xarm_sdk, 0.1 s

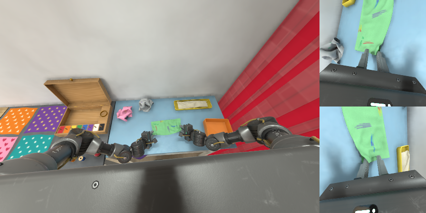R 420 -205 34, 63 28 -72, 74 5 67, 24. L 394 28 32, 62 -41 -67, -74 -5 -67, 24. Base. Head -5 57. Camera 120 -6 838, 54 -5 -84, -9 -100 0
right.set_servo_cartesian([419.7, -204.7, 34.3, 137.3, -10.1, 103.0])
right.set_gripper_position(185)
left.set_servo_cartesian([393.8, 27.6, 32.4, -135.0, -19.2, -104.8])
left.set_gripper_position(184)
base.move(0.0, 0.0, 0.0)
head.move(-4.9, 57.0)

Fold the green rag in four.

right.set_servo_cartesian([414.6, -207.4, 44.4, 137.3, -10.2, 103.0])
left.set_servo_cartesian([388.6, 30.9, 41.9, -134.9, -19.3, -104.8])
head.move(-4.8, 57.0)
